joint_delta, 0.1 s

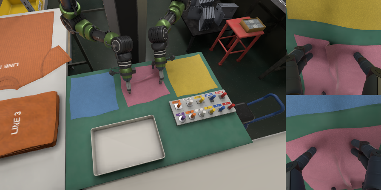R joints -39 -23 125 -26 -73 -136, 324 -79 21, -2 0 -100, -100 7 2, 81, tips 0 -49 146, 12 49 146, -12 49 146. L joints -39 -30 129 -25 -69 -137, 293 102 18, -2 0 -100, 100 1 -2, 97, tips 0 58 146, 12 -57 147, -12 -57 147. Torso joints 630. Base. Camera 758 -100 707, -45 11 -89, 23 97 0

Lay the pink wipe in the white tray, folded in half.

Rt500500500i500500500m500500500 L507505493503504494518t500509499i500491500m500491500 B500500500
